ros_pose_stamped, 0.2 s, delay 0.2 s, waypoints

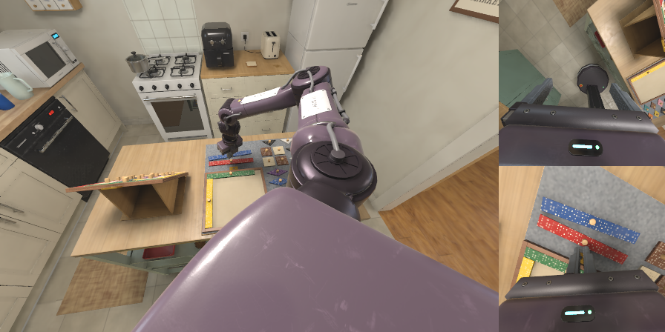R 479 -478 86, 16 -7 -98, -34 -94 1, 6. L 508 223 453, 0 0 -100, 0 -100 0, 110. Base. Head -57 52. Camera 95 -64 720, 33 -51 -79, -84 -54 0
right_pose: {position: {x: 0.4788, y: -0.4776, z: 0.0857}, orientation: {x: 0.981, y: -0.171, z: 0.086, w: 0.019}}
right_gripper: {position: 0.0057}
left_pose: {position: {x: 0.5083, y: 0.2232, z: 0.4527}, orientation: {x: 1.000, y: 0.000, z: 0.000, w: 0.000}}
left_gripper: {position: 0.1100}
base: {forward: 0.0000, left: 0.0000, turn_left: 0.000}
head: {pan: -0.995, tilt: 0.913}

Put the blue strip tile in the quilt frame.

right_pose: {position: {x: 0.5183, y: -0.5214, z: 0.0624}, orientation: {x: 0.981, y: -0.171, z: 0.087, w: 0.014}}
right_gripper: {position: 0.0317}
left_pose: {position: {x: 0.5111, y: 0.2219, z: 0.4517}, orientation: {x: 1.000, y: 0.000, z: 0.000, w: 0.000}}
base: {forward: -0.0001, left: -0.0002, turn_left: 0.000}
